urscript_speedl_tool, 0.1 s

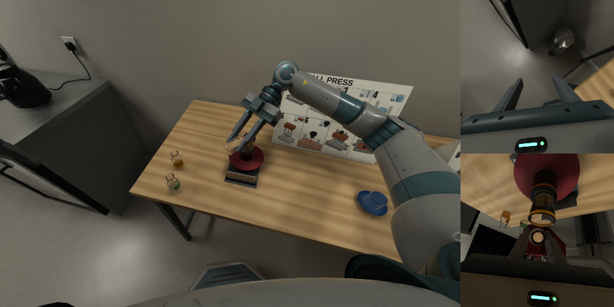R 17 412 380, -58 65 -49, 64 -1 -77, 39. L -549 352 231, -24 94 25, 72 0 70, 77. Base. Head -7 50. Camera 562, 0 77 64, 100 0 0

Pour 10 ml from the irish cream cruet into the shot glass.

speedl(in_tool([0.000, 0.000, 0.000, 0.00, 0.00, 0.00]), a=5) # right
rq_move(255) # right
speedl(in_tool([0.000, 0.000, 0.000, 0.00, 0.00, 0.00]), a=5) # left
rq_move(102) # left
set_base([0.000, 0.000, 0.00])
set_head([0.00, 0.00])
